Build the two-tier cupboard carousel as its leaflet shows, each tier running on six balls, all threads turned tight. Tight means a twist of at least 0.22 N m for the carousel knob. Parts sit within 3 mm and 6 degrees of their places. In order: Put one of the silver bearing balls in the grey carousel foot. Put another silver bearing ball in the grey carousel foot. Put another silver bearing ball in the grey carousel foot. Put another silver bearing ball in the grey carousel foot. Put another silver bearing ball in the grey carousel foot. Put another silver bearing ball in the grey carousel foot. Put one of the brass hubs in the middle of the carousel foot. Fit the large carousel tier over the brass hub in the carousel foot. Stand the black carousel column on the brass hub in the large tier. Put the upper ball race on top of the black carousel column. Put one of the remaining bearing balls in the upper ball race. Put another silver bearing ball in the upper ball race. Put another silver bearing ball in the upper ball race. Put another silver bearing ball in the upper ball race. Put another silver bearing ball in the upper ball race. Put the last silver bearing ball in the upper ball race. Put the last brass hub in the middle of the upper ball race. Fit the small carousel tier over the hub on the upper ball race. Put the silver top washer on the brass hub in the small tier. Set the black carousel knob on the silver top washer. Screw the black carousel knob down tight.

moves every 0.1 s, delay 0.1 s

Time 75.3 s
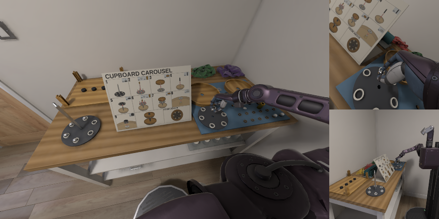C549 R560603344476597495451492587007t513525604i513552605m506538552r492535547l482535543e610542269 E474549

R440495492502484503500
R439495491501484503500
R440495491502485502500
R440494491502486502500
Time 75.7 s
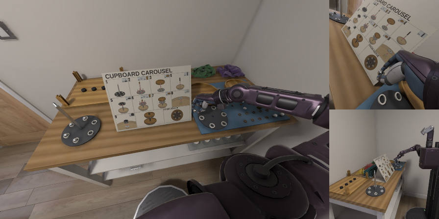C549 R536601340473596492433488574007t513525604i513552605m506538552r492535547l482535542e607545280 E474549

R439493490502487501500
R440492489502487499500
R440491489503487498500
R441490489504488498500e466515543
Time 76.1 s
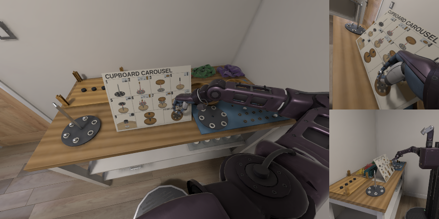C549 R513599336475596489421486559007t513525604i513552605m506538552r492535547l482535542e600553295 E474549

R440489488504489497500
R440488488503489496500
R440489489503490496500
R440490489503491495500
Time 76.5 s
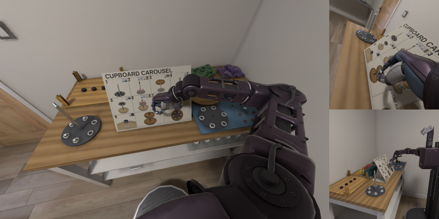C549 R490595332481598490412487545007t513525604i513552605m506538552r492535547l482535542e584558312 E474549

R440491490504492495500
R439492490504492494500
R440494491503493494500
R440496492503494494500e433493515
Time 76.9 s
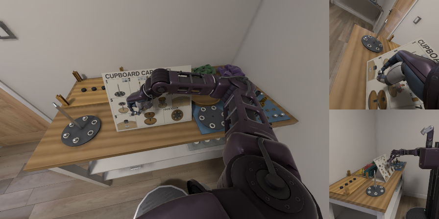C549 R466591328489599493406492534007t513525604i513552605m506538552r492535547l482535542e559560326 E474549

R440500495503496495500e434493508
R439503497503498495500e435493503
R441509501503500496500
R443515505503503497500
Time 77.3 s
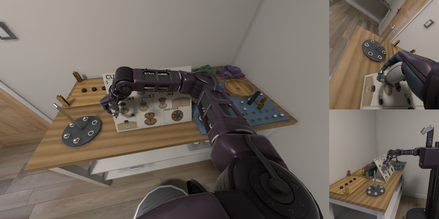C549 R442592326498600495404499527007t513525604i513552605m506538552r492535547l482535542e532558330 E474549

R447520509502505498500
R452526511502507499500
R458529513502508500500
R464529514502508501500
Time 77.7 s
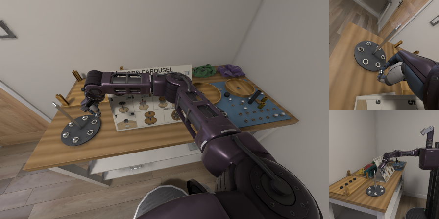C549 R421598329502600497406503533007t513525604i513552605m506538552r492535547l482535542e509559326 E474549

R471529514502508501500
R476528513502507502500
R480527512501507502500
R484524510501506502500
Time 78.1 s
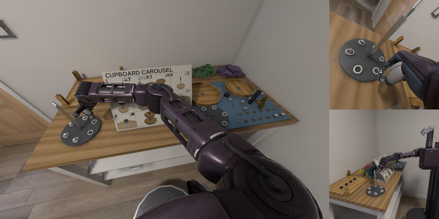C549 R408609335502600499409502542007t513525604i513552605m506538552r492535547l482535542e496564318 E474549

R489522509501505501500
R493520507501504501500
R496517504t501505499i501495499
R498513502t501500500i500499500e495503494
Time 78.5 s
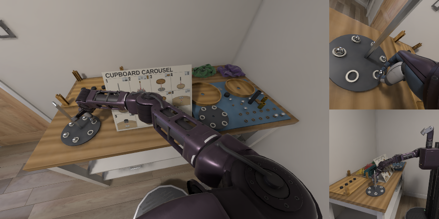C549 R403618338501600499412501548007t513525604i513552605m506538552r492535547l482535542e489568312 E474549

R500508501t500498500i500502500
R500504500t500496500i500504500
Rt500495500i500506500m500500502r500500501l500500501
Rt500496500i500505500m500497504r500498503l500499504
